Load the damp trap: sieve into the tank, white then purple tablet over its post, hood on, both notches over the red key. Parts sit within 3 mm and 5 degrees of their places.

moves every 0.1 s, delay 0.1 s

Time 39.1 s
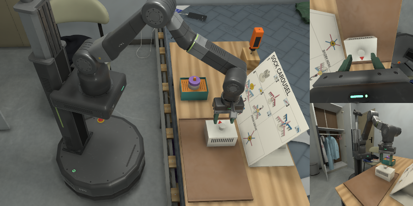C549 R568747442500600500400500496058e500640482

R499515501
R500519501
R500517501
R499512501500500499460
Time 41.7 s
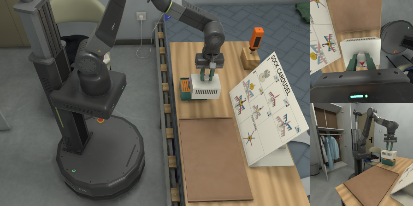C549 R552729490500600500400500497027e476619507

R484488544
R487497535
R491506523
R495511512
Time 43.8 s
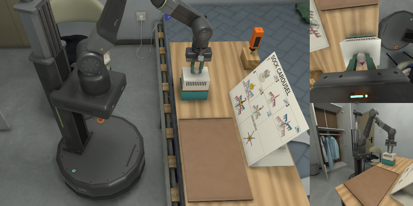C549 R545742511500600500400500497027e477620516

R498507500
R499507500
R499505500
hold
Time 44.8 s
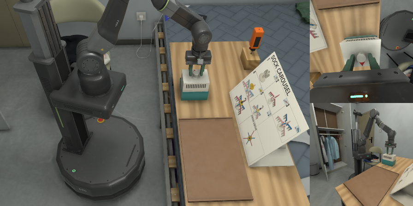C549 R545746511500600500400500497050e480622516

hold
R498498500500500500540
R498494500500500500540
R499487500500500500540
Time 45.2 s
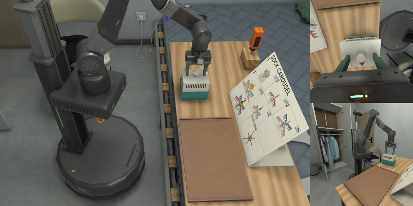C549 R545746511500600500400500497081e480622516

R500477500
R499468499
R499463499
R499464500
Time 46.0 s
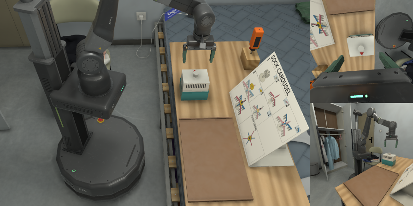C549 R545725511500600500400500497110e468615514

hold
hold
hold
R499499500
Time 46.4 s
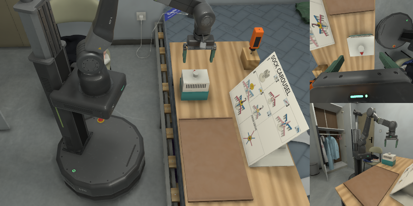C549 R545725511500600500400500497110e468615514

hold
hold
hold
hold
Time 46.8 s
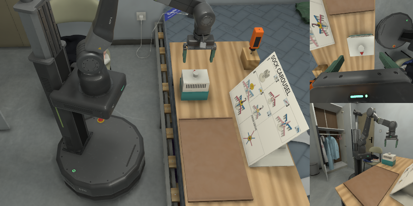C549 R545725511500600500400500497110e468615514

done
